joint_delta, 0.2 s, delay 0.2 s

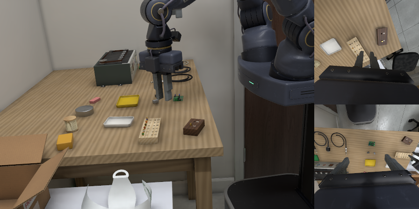R joints -49 38 -13 67 -8 88 39, 443 52 296, 0 0 -100, 0 100 0, 110. L joints 4 37 -13 77 -13 63 37, 536 350 110, -1 0 -100, -72 70 1, 19. Torso joints 525. Camera 617 1196 397, -7 -94 -35, -99 10 -9

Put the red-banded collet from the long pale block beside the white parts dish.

R499499500501500500501500 L519629486349538515589500
